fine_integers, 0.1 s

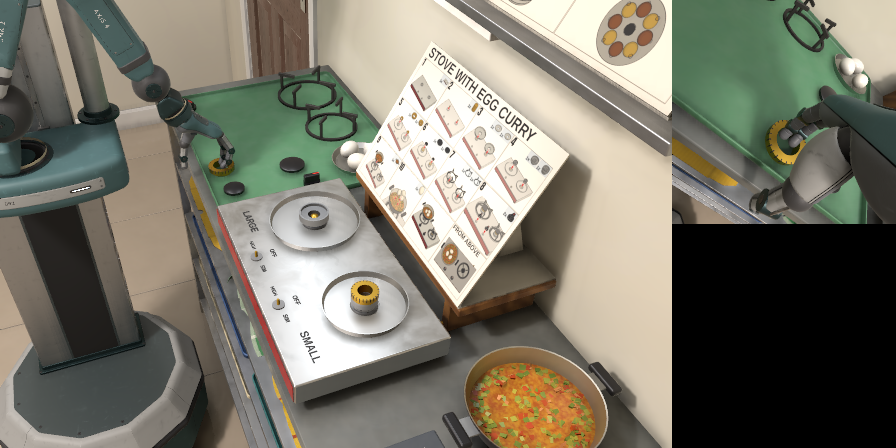R 53 370 34, -1 -14 -99, 3 99 -14, 71, tips 15 4 125, 21 89 125, 4 90 126. Base. Camera 1341 178 887, -72 29 -63, 37 93 0
5279,36981,3370,-438,-31281,2200,7055,1494,414,12469,2089,8938,12543,419,9001,12556,0,0,0

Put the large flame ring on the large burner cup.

5262,37485,3130,-459,-31302,2188,7045,1495,393,12466,2087,8957,12541,422,9021,12558,0,2,0
